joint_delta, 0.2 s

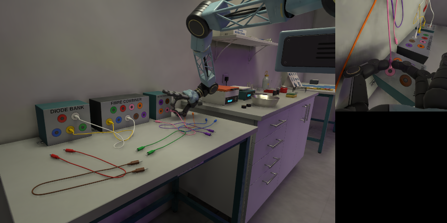R joints 8 85 -42 78 -74 -95 19, 787 -207 54, 41 76 -50, 8 52 85, 4, tips 0 -17 158, 30 126 155, 0 11 161, -30 123 158. Torso joints 710. Camera 68 702 330, 62 -74 -24, -76 -65 2

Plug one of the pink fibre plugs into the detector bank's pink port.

R502502502488503505508496t500511493i500499500m500483490r500503497
